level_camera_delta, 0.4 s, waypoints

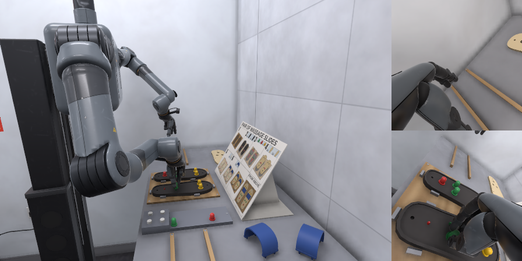R -102 424 843, 0 100 1, 14 -1 99, 7, tips 17 34 124, 25 58 124, 6 57 125, -14 43 57. L -154 307 1221, 0 100 0, -13 0 -99, 96, tips 17 12 122, 29 -106 124, 6 -107 125, -13 -40 67. Base. Camera 479, -1 23 97, 100 3 0

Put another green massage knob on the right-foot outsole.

R500511500500499500493t500512496i500496499m500492496r500500500 L500500500500499500500t500500500i500500500m500500500r500500500 B500500500
